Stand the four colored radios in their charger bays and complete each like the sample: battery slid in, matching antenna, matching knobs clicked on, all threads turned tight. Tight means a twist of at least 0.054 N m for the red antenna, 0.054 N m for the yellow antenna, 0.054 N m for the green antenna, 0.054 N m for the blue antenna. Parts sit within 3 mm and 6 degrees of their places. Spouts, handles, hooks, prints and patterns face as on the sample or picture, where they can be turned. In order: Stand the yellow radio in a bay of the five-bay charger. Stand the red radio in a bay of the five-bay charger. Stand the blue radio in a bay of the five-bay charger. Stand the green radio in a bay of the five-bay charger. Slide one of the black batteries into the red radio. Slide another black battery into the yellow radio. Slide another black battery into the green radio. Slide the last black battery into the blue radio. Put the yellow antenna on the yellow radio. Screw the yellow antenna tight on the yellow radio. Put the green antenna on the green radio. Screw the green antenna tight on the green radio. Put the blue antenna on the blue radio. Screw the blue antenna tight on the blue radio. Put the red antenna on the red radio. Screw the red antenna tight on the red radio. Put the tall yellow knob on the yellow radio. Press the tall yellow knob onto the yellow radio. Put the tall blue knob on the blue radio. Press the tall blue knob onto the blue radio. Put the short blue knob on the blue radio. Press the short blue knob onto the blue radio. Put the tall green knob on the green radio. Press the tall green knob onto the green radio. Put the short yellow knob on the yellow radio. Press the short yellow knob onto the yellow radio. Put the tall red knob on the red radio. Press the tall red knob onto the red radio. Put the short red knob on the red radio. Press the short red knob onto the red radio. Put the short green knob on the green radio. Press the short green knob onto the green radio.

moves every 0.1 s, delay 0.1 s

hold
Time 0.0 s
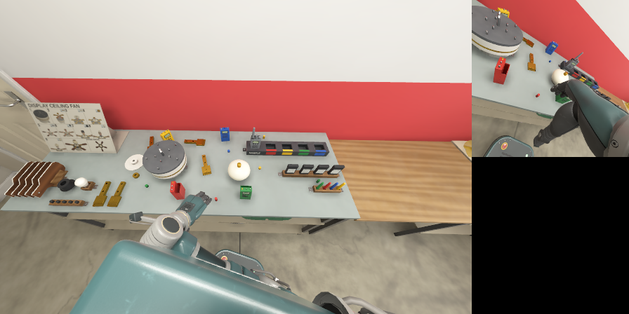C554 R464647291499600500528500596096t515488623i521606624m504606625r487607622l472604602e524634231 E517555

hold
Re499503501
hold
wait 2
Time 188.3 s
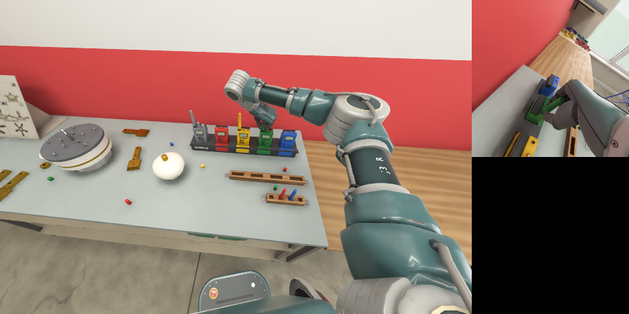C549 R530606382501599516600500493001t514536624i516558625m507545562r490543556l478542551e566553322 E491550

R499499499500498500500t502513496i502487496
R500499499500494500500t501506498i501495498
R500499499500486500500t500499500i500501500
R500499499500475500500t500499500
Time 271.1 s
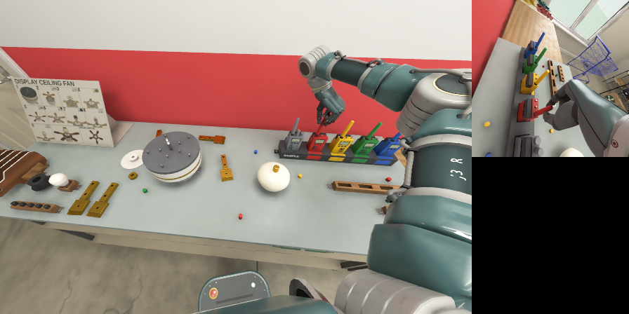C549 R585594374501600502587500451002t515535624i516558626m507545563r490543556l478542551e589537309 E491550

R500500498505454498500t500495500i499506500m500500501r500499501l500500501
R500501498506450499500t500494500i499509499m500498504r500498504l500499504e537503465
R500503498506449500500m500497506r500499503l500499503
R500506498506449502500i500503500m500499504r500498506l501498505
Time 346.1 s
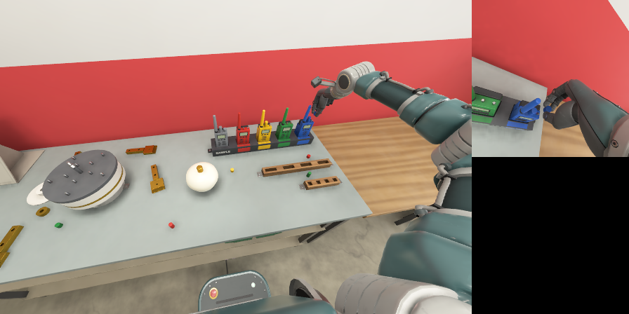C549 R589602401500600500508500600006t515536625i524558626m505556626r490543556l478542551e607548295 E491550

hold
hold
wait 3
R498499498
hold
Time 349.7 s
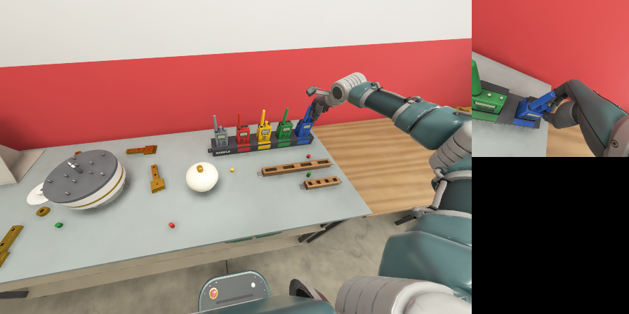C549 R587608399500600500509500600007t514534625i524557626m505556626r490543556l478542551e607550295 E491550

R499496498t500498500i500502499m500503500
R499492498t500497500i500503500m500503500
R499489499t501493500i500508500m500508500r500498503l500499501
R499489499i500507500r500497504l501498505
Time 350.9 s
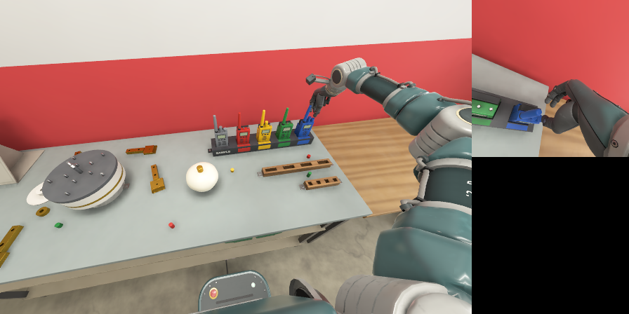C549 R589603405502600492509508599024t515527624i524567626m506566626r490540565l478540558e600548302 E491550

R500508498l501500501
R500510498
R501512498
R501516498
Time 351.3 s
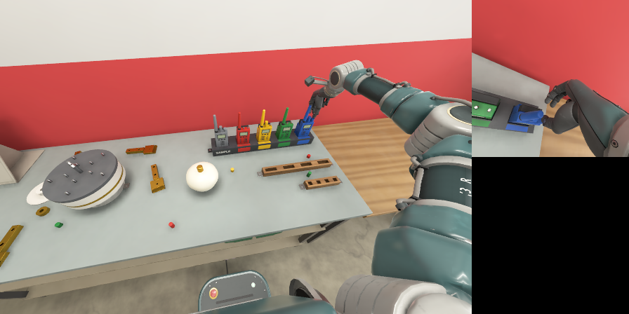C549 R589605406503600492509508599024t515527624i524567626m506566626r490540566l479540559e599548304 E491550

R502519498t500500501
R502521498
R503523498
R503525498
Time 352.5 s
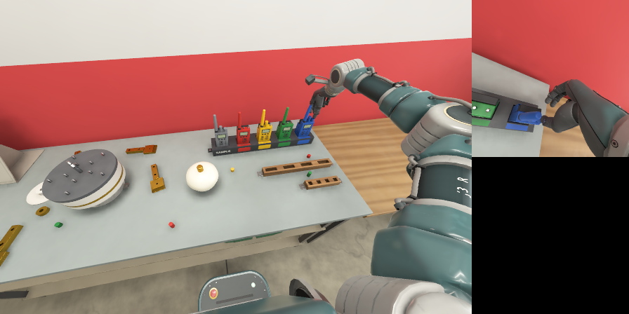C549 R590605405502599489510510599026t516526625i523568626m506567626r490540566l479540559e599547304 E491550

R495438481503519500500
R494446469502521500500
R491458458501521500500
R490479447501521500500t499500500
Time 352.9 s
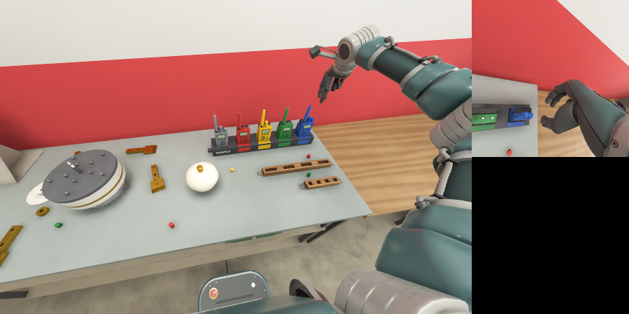C549 R588581399500600493535506593027t516526625i523568626m506567626r490540566l479540559e602537298 E491550

R489498440501521500500e524502470
R489514438501522500500e522507471
R488524440500522499500
R488534445500521499500
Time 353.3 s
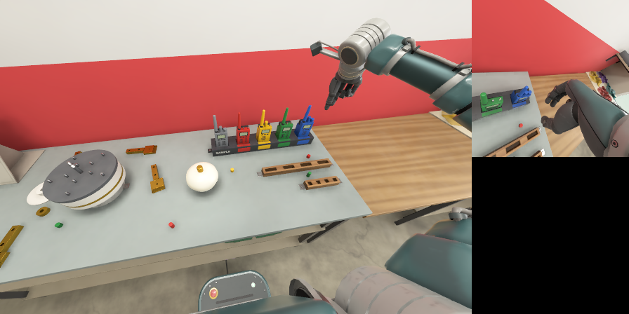C549 R584578375498600497562504578027t515525625i523568626m506567626r490540566l479540559e612537286 E491550

R490540450500521500500
R492547456500521500500
R493553462500521499500
R494558471500521499500e497508507
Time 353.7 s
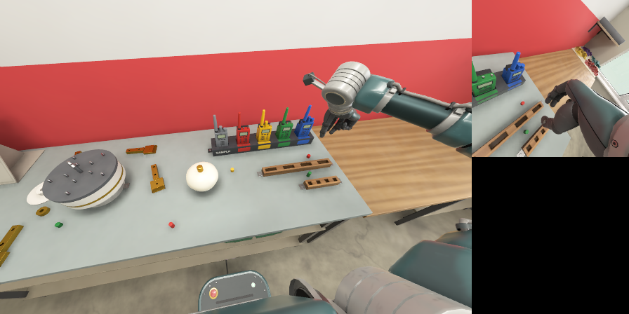C549 R580593355498600499583502555027t515525625i523568626m506567626r490540566l479540559e617544280 E491550

R495560479500521499500
R496556487500520499500
R498550492500517499500
R499537496500511500500
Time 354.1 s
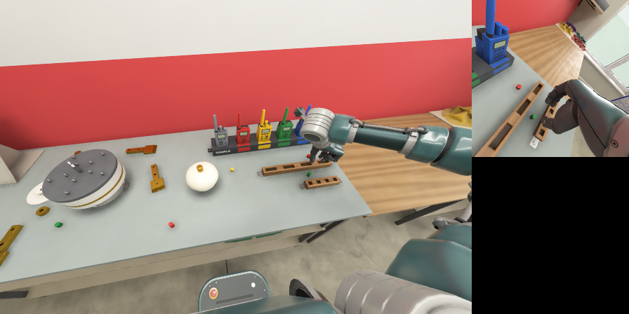C549 R578618345500600500596500528027t515525625i523568626m506567626r490540566l479540559e614547285 E491550

R500525497500506500500
R499512498
hold
hold
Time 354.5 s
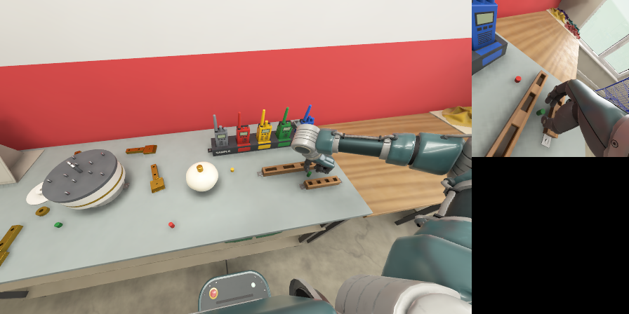C549 R578630344500600500599500517027t515525625i523568626m506567626r490540566l479540559e611551290 E491550

hold
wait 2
R500508499
R501517499
R500519499
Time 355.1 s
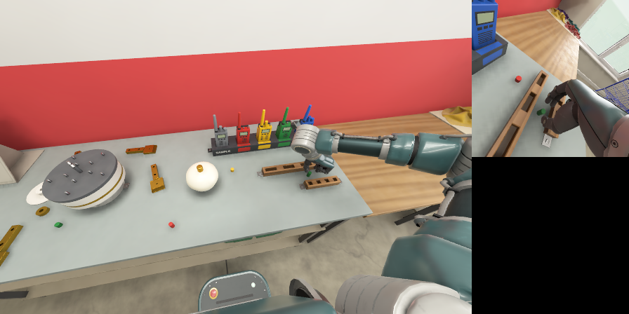C549 R579631344500600500598500517027t515525625i523568626m506567626r490540566l479540559e611551290 E491550

R499514499501500500500
R499507499
hold
hold
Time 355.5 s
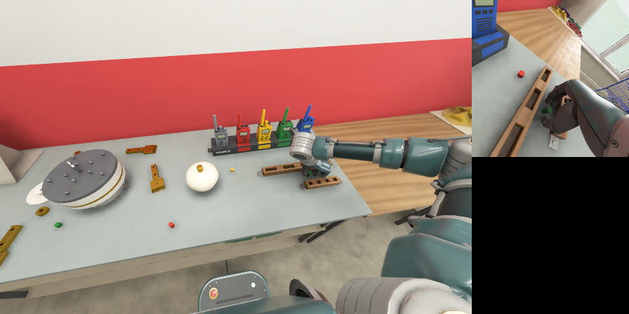C549 R579637344500600500598500517027t515525625i523568626m506567626r490540566l479540559e610553291 E491550

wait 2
Rt500506500i500494500m500494500
hold
Rt500506500i500494500m500494500
Rt500505500i500494500m500494500
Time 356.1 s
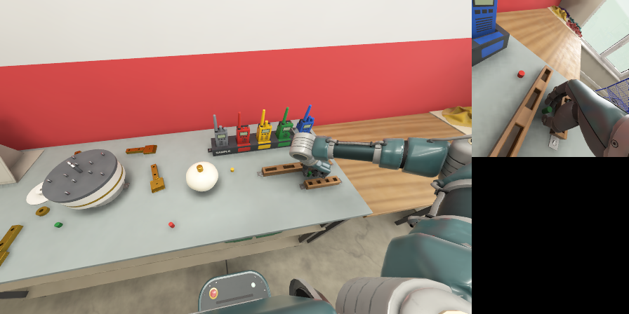C549 R579637344500600500598500517018t515530625i523563626m506563626r490540566l479540559e610553291 E491550

Rt500505500i500494500m500494500
Rt500505500i500494500m500494500
Rt500501499i500493499m500493499
Rt500505498i500497498m500497498
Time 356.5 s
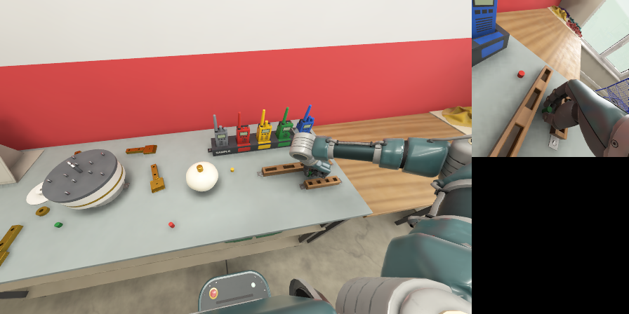C549 R579637344500600501598500517008t515534625i524557626m507557626r490540566l479540559e610553291 E491550

Rt501512496i499496498m499496497r500500498l500500499
Rt502519494i499495498m499495497r500500497l500500497
Ri498493498m499494497r500500497
Ri498491497m500493497r500500497l501501498
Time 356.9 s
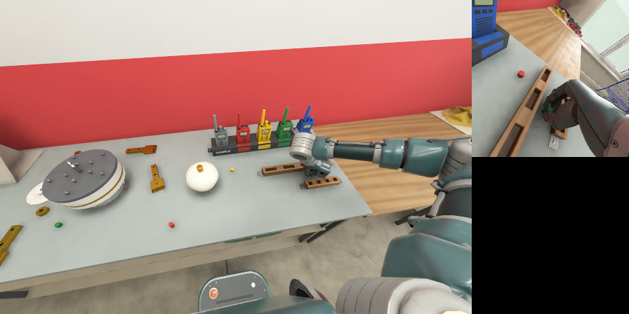C549 R579637344500600500599500517005t515536624i524556626m506555625r490540565l479540558e610553291 E491550

R499498500r500500497l501501498
R499489500500499500500m500493496r500500497l501501498
R498477502500496500500r500500497l500500498e504490494
R495468510500489500500e505487493
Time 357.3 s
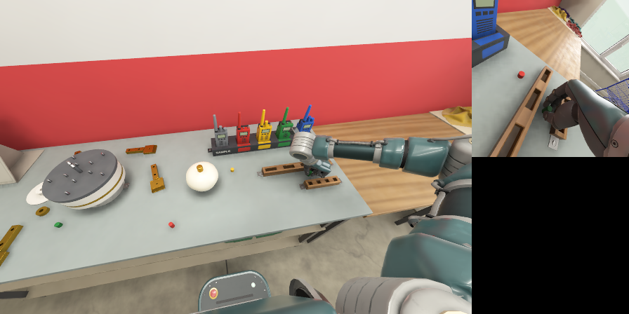C549 R579636345500600500598500518004t515537624i524556626m507555625r490540561l479541555e611553291 E491550

R491463520500483500500m499493497r500501497l500500498e501487497
R488461529500478500500e499488500
R486459535500476500500e497486502
R486458537500476500500r499501498l500501499
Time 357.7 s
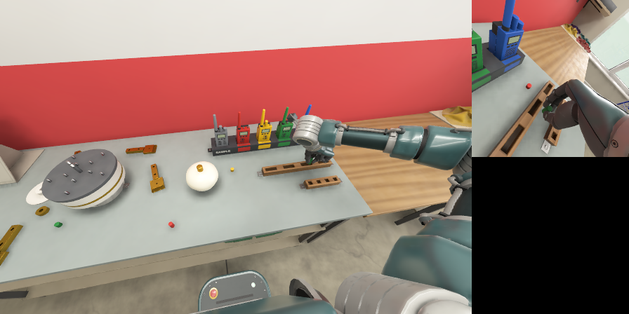C549 R576621353500600500592500539004t515537624i524556626m506555625r490541558l479541552e611547289 E491550

R486458537500475500500
R486457537500475500500
R485459537501475500500i497491496r500502499l500500499
R484459538501475500500
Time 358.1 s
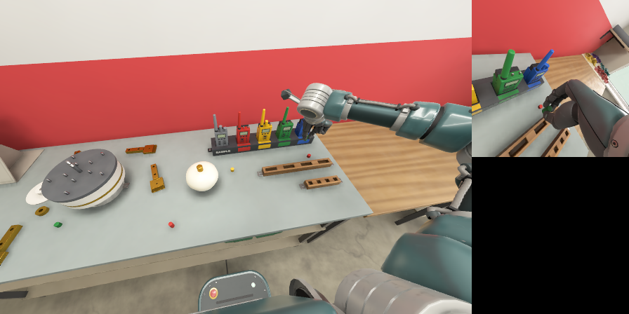C549 R570603369500600499572501569004t515537624i524556626m506555625r490542556l478542551e609541291 E491550

R485462539500475500500e488487512
R484473542500475500500e484490517
R483490542501476500500e482496519
R488514531501478500500
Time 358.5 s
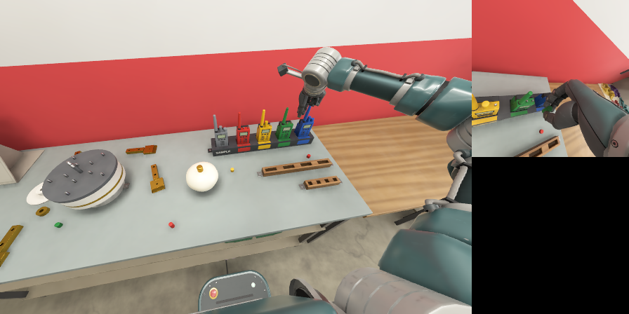C549 R563589386500600499542501591004t515537624i523557625m506555625r490543555l478542551e604537297 E491550

R494531516501481499500
R498533504501487500500
R499524499501493500500
R499512498
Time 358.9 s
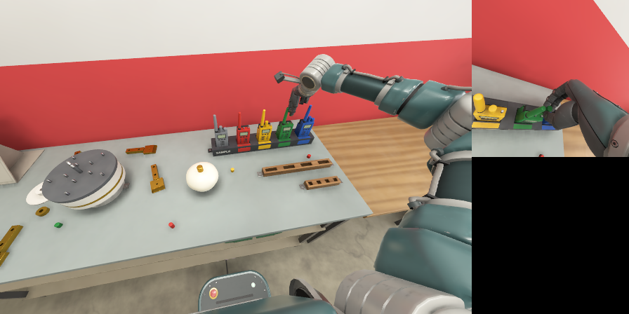C549 R560598395500600499517500599004t515537624i523557625m506555625r490543555l478542551e601541300 E491550

hold
hold
hold
hold
hold
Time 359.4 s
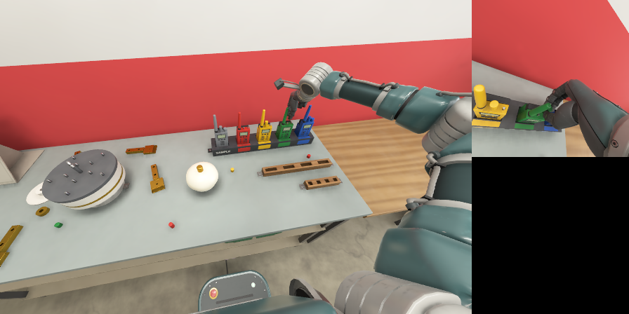C549 R560601395500600500514500599004t515537624i523557625m506555625r490543555l478542551e601542300 E491550

R498502497
R496504495
R496504495
R496504496
R498504497
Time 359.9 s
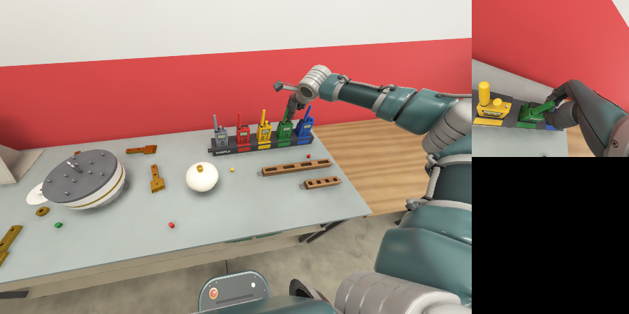C549 R559603394500600500514500599004t515537624i523557625m506555625r490543555l478542551e602542300 E491550

R499505498
R499505499
R499505499
hold
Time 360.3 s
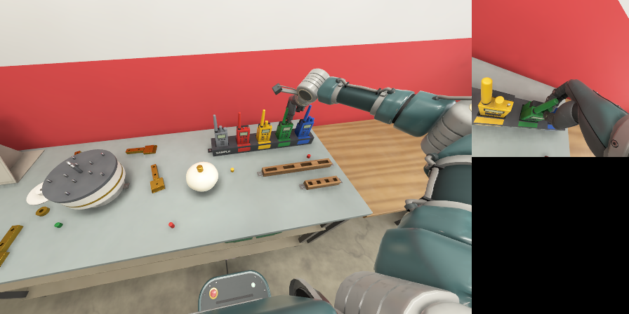C549 R559605394500600500514500599004t515537624i523556625m506555625r490543555l478542551e602543300 E491550

hold
R499504499499500500500
hold
R499504498
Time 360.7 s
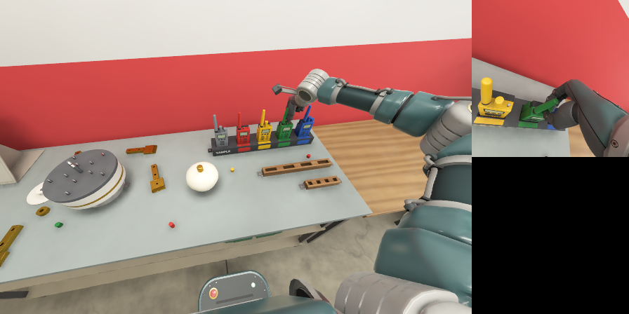C549 R559605394500600500514500599004t515537624i523556625m506555625r490543555l478542551e601543301 E491550

hold
hold
R499499498
R499496498
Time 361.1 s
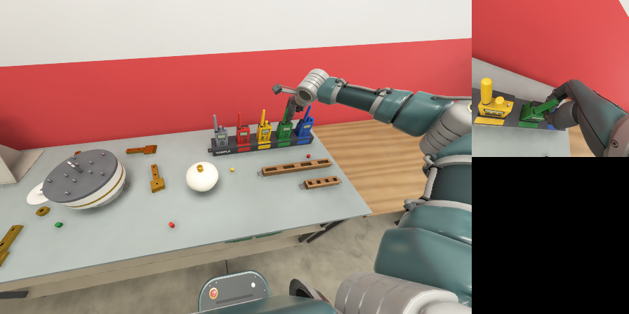C549 R559605394500600500514500599004t514537624i523556625m506555625r490543555l478542551e601544301 E491550

R499499498
R499503498
R499504498
hold
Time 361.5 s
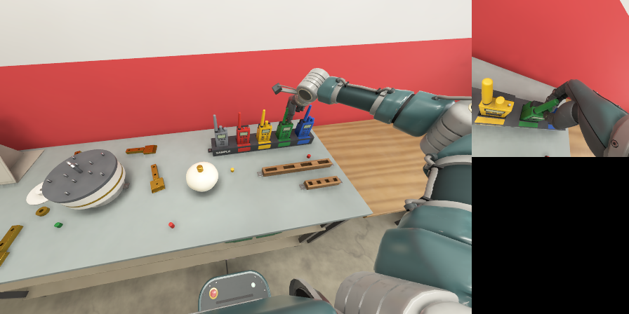C549 R559605394500600500514500599004t515536624i523556625m506555625r490543555l478542551e602544300 E491550

hold
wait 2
R499501499
R499503499
hold
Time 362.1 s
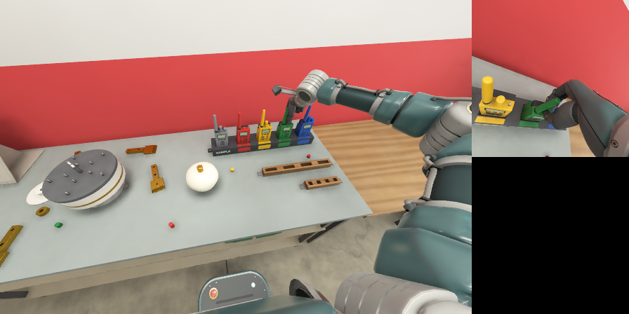C549 R558606394500600500514500599004t515536624i523556625m506555625r490543555l478542551e602544300 E491550

Rt501514495i498490496m500494497
hold
hold
Rt501508498i499495499m500497499
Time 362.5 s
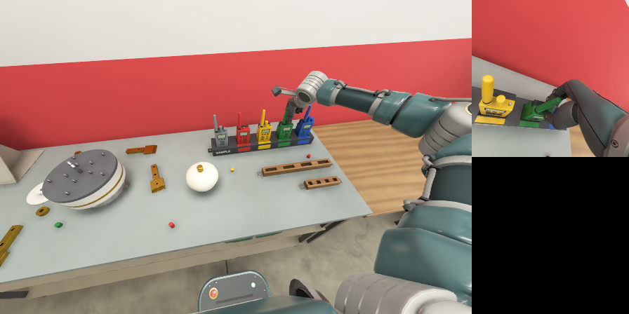C549 R558606394500600500514500599004t514536624i523556625m506555625r490543555l478542551e601544301 E491550

Rt500501500i500501500m500500501
Rt500499500i500501500m500501500
Rt500499500i500502500m500502500
R499497498t500499500i500502500m500503500e500495499
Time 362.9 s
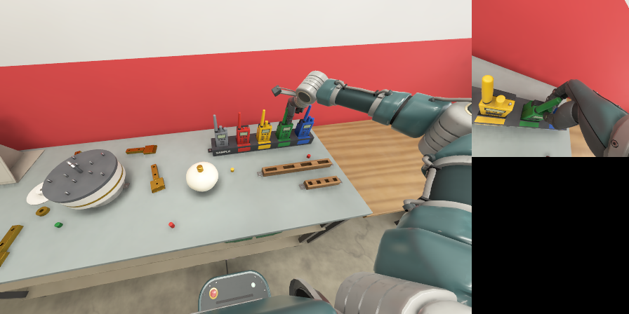C549 R559606394500600500514500599007t514534625i523557625m506555626r490543555l478542551e601544301 E491550

R499492498t500498500i500503500m500503500
R498487499t501493500i500508500m500509500r500498504l500499503
R499486499
R500487500t501496500r500498507l501498506
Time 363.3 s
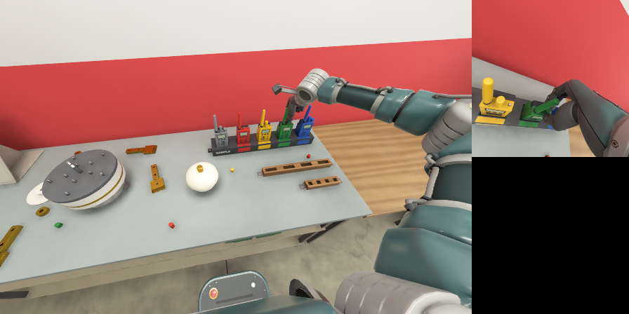C549 R558604394500600500514500599014t514531625i523562625m506560625r490543556l478541551e601542300 E491550

R500489502499500500500t500499500r500500504l501499504
R501493507496500499500r500500504l500500503
R502496511495500499500l500500502
R502501512495500499500r500500502
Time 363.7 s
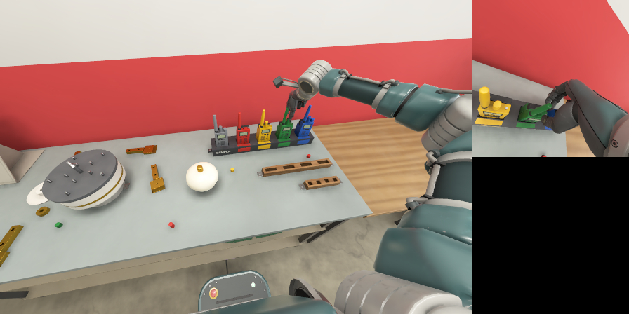C549 R559600395500600497515503599024t515527625i523567626m506566626r490541563l478540557e600541302 E491550

R502503510496500498500
R501506504497500499500r500499501l501500501
R500508500r500499501
R500509498
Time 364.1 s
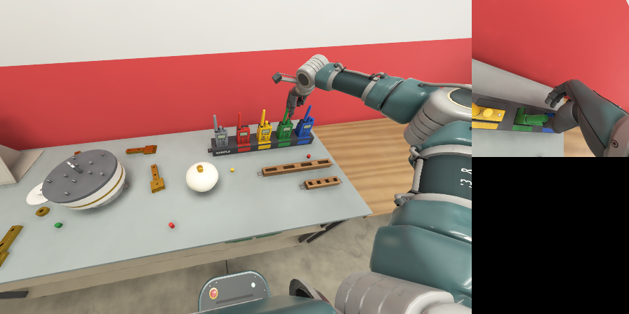C549 R560601399502600491515509599024t515527625i523567626m506566626r490541565l478539559e595541306 E491550

R500510498r500500501l500500501
R501514498500500499500
R501517499
R502519499
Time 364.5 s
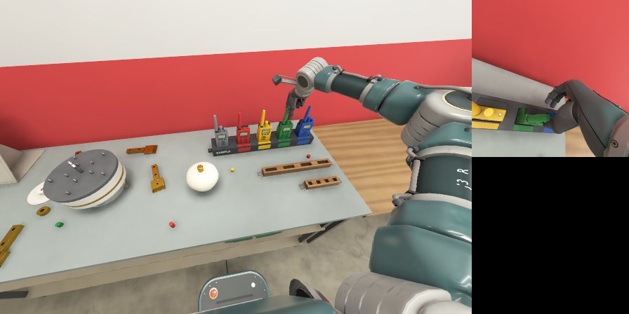C549 R560603400501600491514509599024t514527624i523567626m506566626r490540566l479539560e595542307 E491550

R502522498
R503524498
R503526498t502501501
R503527498
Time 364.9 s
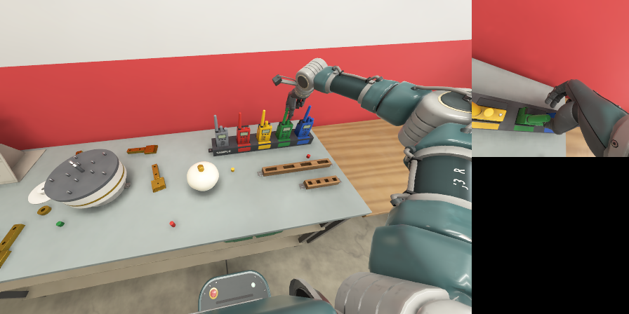C549 R560603401501600491514509599024t514527624i523567626m506566626r490540566l479539560e595543308 E491550

hold
Rt503501501
hold
R502525498t503500501i500501500m500502500
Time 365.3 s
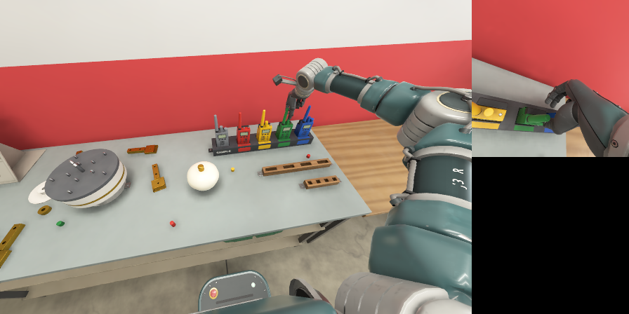C549 R561603402500600490514509599024t514527624i523567626m506566626r490540566l479539560e595543309 E491550

R502514498t503499501e503501498
R501499498e503494497
R498480498502499498500e504489495
R494459495503498499500e504485494
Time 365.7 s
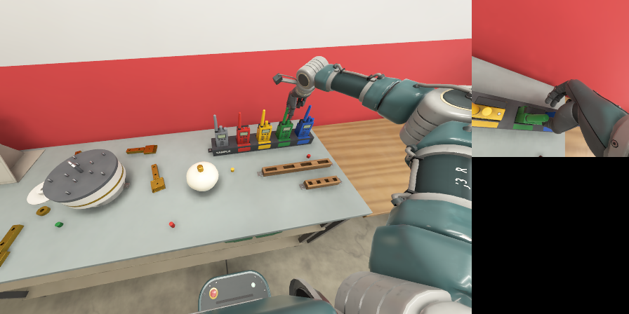C549 R561602400502599489514511598026t517526625i523567626m506568626r490540566l479539560e594542307 E491550

R483443486503496500500t499500500e504479492
R473444477503495500500t498500500
R461460469502495500500
R452481463501495501500
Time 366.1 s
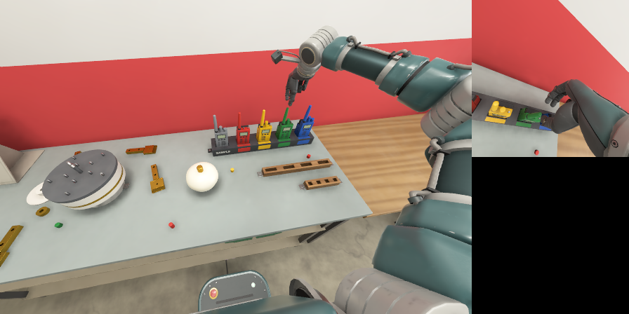C549 R553581394502600493509506599027t516526625i523568626m506568626r490540566l479539560e596534303 E491550

R447498460501495501500e500494498
R446509459501495500500e496495502
R447517459501495500500e493499506
R448522460501495501500e490502509
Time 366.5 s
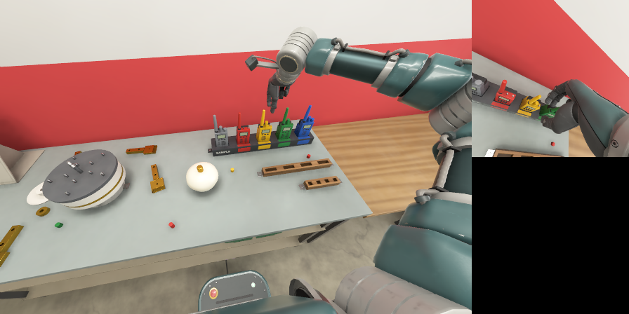C549 R531581377503600495501505600027t515526625i523568626m506568626r490540566l479539560e596531302 E491550

R450529462501495501500e487504512
R452535464501495501500e484507515
R457541467501495501500e481511517
R462547470501495501500e480516518
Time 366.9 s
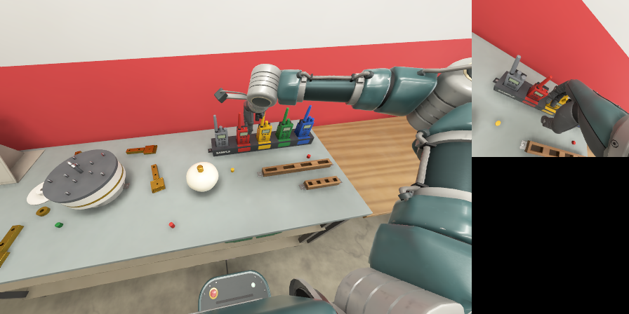C549 R511594361501600498494502600027t515526625i523568626m506568626r490540566l479539560e591532307 E491550

R468554475501495501500e480523518
R475559480501495501500e482528516
R484558487501495501500
R491553492501495500500
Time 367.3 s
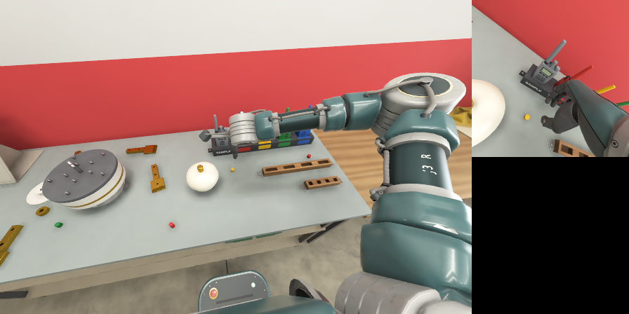C549 R499617352500600499487501599027t515526625i523568626m506568626r490540566l479539560e582540315 E491550

R496542495501497500500
R498528498e496516503
R499514499
hold
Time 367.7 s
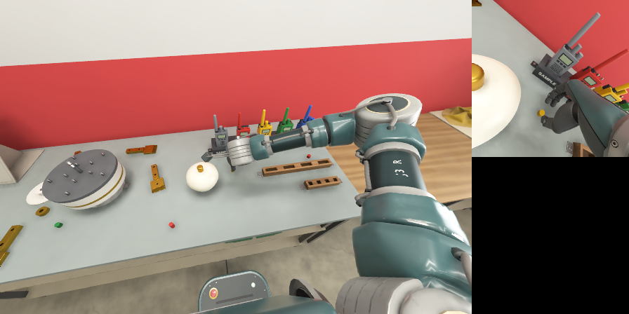C549 R497633350500600500483500599027t515526625i523568626m506568626r490540566l479539560e579551317 E491550

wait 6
R500500499
hold
hold
hold
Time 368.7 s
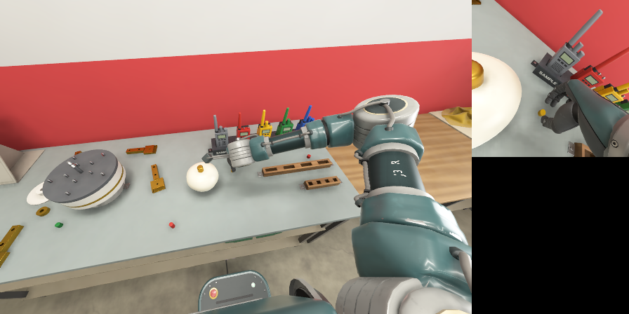C549 R498634350500600500483500599027t515526625i523568626m506568626r490540566l479539560e578552317 E491550

R500508498
R500515497500499500500
R500516497
R500512498
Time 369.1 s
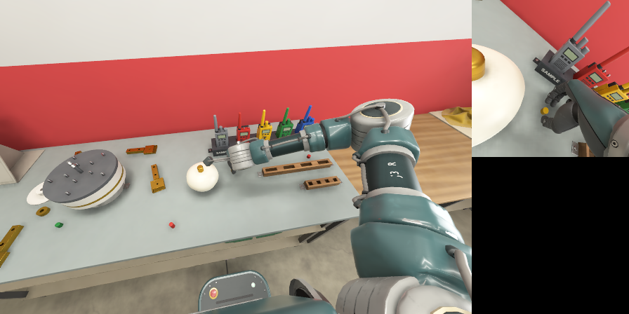C549 R498638350500600500482500598027t515526625i523568626m506568626r490540566l479539560e578554317 E491550

R500507499
R499503499
hold
R500502499
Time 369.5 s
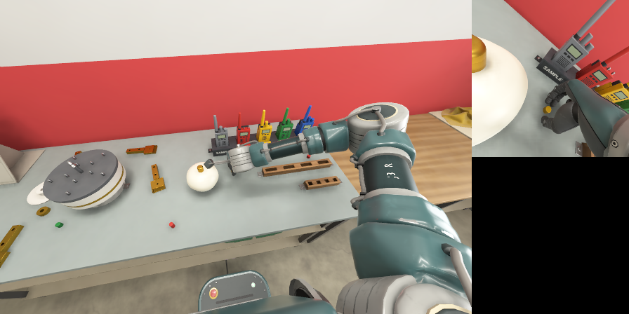C549 R498640350500600500482500598027t515526625i523568626m506568626r490540566l479539560e578556318 E491550

hold
hold
R500500499t500506500i500494500m500494500
R500499499
R500499500501500500500t500506500i500494500m500494500
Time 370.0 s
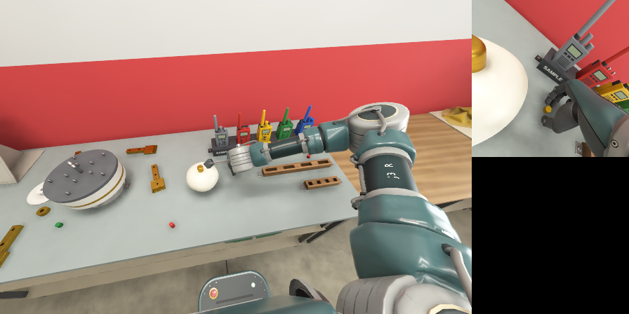C549 R498640350500600499482501598022t515528625i523565626m506565626r490540566l479539560e578556318 E491550

Rt500506500i500494500m500494500
R499499499t500506500i500494500m500494500
Rt500506500i500494500m500494500
Rt500501499i500499499m500494499
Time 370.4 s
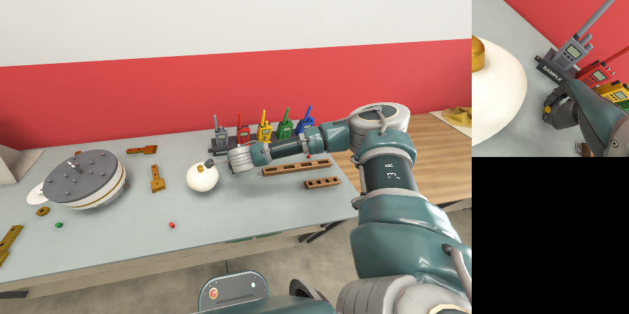C549 R498639350500600500482500598009t515533625i524559626m506557626r490540566l479539560e578556317 E491550

Rt501505499i500496499m500499499
Rt501511497i499494498m500497498r500500499l500500499
Rt502517494i499491497m500496497r500500497l501500497
Rt502515495i498492497
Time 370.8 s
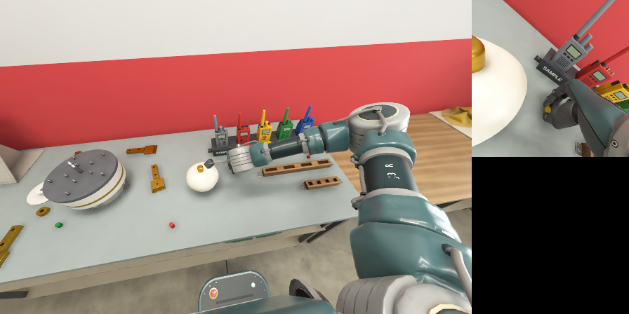C549 R498639350500600500482500598007t514534625i524558626m506556625r490540566l478539559e578556317 E491550

Ri498492497m500495498r500500497l501501497
R499498499r500500497
R499487499i498491497r500500497l500500498e501489500
R500473499500501500500r500500497l500500498
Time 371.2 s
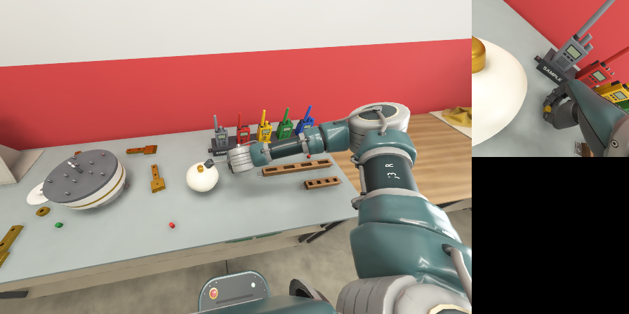C549 R498639350500600500482500598006t514536624i524558626m506556625r490540562l479540556e578556317 E491550

R501458500500502500500
R503448502500502500500m499494497r500501497l500501498e510471493
R506440506500502500500t503514496l500501498e512466490
R510436509500502500500t503515496i497490497r500501498l500501498e514468487
